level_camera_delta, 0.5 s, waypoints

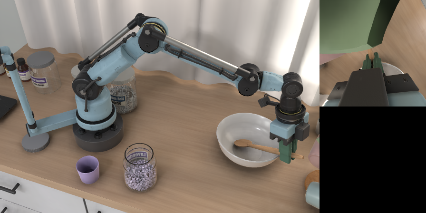R 339 680 571, 15 97 -18, -76 0 -64, 10. Camera 769, 0 66 75, 100 0 0

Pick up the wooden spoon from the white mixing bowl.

R435410494492519500490
